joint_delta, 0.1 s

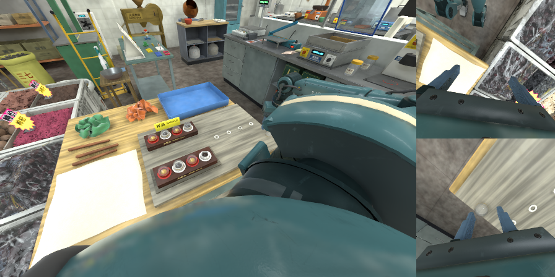R joints 98 119 -107 104 -96 81 -141, 198 -602 77, 0 0 -100, 80 60 0, 49. L joints -25 128 35 128 120 -73 53, 336 246 245, 0 0 -100, 0 100 0, 110. Torso joints 382. Base. Head -47 47. Camera 83 -58 510, 46 -50 -73, -73 -68 0

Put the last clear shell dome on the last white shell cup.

R495497489473500482477500
